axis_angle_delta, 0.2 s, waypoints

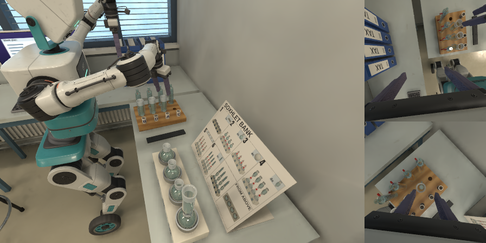R 497 38 191, 18 15 -97, 63 -78 0, 62. L 300 299 352, 0 0 -100, 0 -100 0, 128. Base. Camera 322 -805 672, 25 73 -63, 95 -31 2

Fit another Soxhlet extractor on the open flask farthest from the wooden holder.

right position: 0.3 2.8 -1.6; rotation: 0.03 -0.08 1.00 2.9
left position: -0.1 0.0 0.0; rotation: -1.00 -0.03 -0.08 0.1
base: -0.1 0.0 0.0
